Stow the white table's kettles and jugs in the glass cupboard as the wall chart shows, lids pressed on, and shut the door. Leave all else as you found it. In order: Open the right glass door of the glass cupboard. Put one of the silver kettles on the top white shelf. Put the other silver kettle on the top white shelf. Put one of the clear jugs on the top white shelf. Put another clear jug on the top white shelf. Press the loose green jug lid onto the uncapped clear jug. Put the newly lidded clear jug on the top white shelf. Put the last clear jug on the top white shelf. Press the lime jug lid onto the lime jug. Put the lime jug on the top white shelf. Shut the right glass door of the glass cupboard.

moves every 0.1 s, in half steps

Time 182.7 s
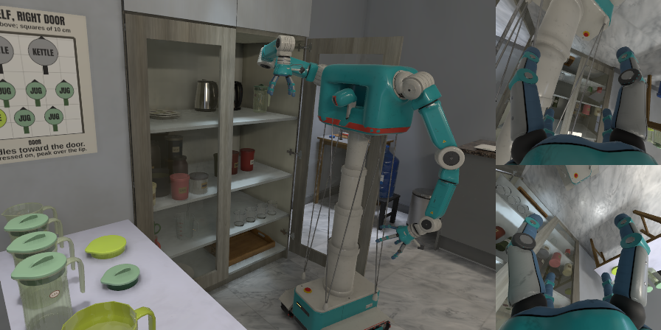C516 R536522640499600500433499426125t500431623i570500623m500569624r430500624e522482711 L666682595447570548518565426126t500573623i573500623m500427623r427500623e702573575

R499498411500502498500
R502498429498500498500
R502498449
R501498474
R501498492500500500500
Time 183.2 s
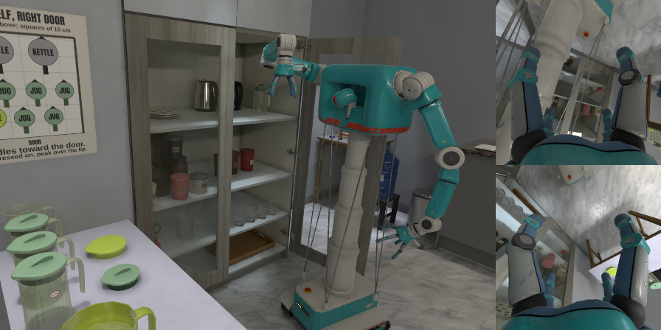C516 R536522623500600500433500426125t500431623i570500623m500569624r430500624e525482694 L666682595447570548518565426126t500573623i573500623m500427623r427500623e702573575

hold
hold
hold
hold
B501500501
B506500504
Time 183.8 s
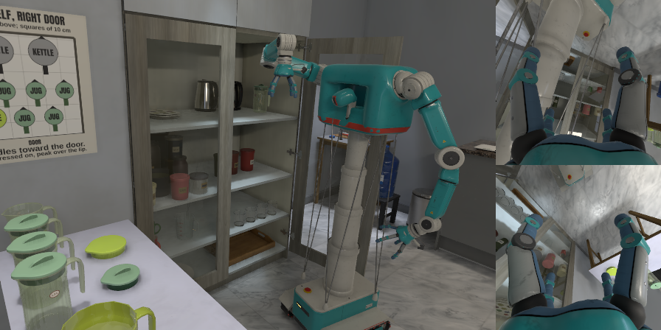C516 R536522623500600500433500426125t500431623i570500623m500569624r430500624e525482694 L666682594447570548518565426126t500573623i573500623m500427623r427500623e702573575

B512500510
B518500517
B524501524
B530501530
B536502535
